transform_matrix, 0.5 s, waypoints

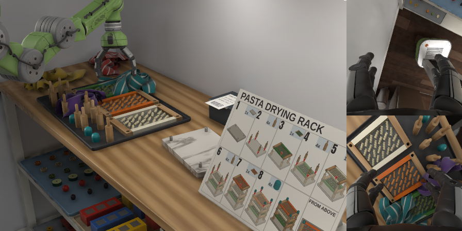R 630 -158 149, -18 -12 -98, -57 82 0, 110, tips 18 -67 147, 18 59 147, -18 59 147, -18 -59 147. L 246 437 68, 0 0 -100, 0 -100 0, 126, tips 18 74 147, 18 -74 147, -18 -74 147, -18 74 147. Base. Camera -744 -1438 803, 73 55 -41, 58 -81 -5
right matrix: -0.798 -0.574 -0.182 0.630 -0.561 0.819 -0.122 -0.158 0.219 0.004 -0.976 0.149; gripper: 0.110; thumb: 0.018 -0.067 0.147; index: 0.018 0.059 0.147; middle: -0.018 0.059 0.147; ring: -0.018 -0.059 0.147
left matrix: 1.000 0.001 -0.002 0.246 0.001 -1.000 -0.002 0.437 -0.002 0.002 -1.000 0.068; gripper: 0.126; thumb: 0.018 0.074 0.147; index: 0.018 -0.074 0.147; middle: -0.018 -0.074 0.147; ring: -0.018 0.074 0.147
base: 0.000 0.000 0.000

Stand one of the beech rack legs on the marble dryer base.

right matrix: -0.565 -0.801 -0.199 0.629 -0.755 0.599 -0.266 -0.206 0.333 0.000 -0.943 0.148; gripper: 0.070; thumb: 0.018 -0.048 0.147; index: 0.018 0.036 0.147; middle: -0.018 0.036 0.147; ring: -0.018 -0.036 0.147
left matrix: 1.000 0.000 -0.001 0.246 0.000 -1.000 -0.001 0.438 -0.001 0.001 -1.000 0.068
